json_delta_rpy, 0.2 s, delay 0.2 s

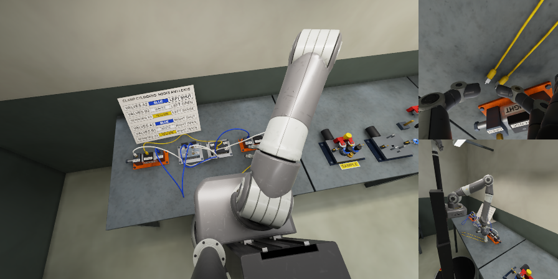R 327 -241 44, 14 -6 -99, 46 89 1, 27, tips 0 -26 158, 30 124 157, 0 24 160, -30 125 157. Base. Head -7 62. Camera 4 148 982, 47 -6 -88, -13 -99 0

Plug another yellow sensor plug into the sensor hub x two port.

{"arm": {"position": {"x": -1.2, "y": 3.0, "z": -14.9}}}
